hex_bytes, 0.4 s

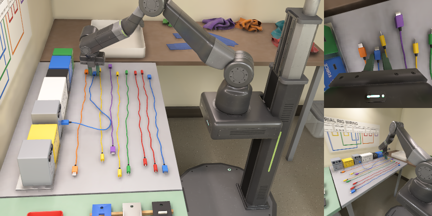R -273 874 1559, 1 97 26, 100 -1 -2, 23. Base. Camera 1689, 4 56 83, 100 -6 0

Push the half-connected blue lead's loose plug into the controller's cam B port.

8247F980A7FD7F9800FFF800800800
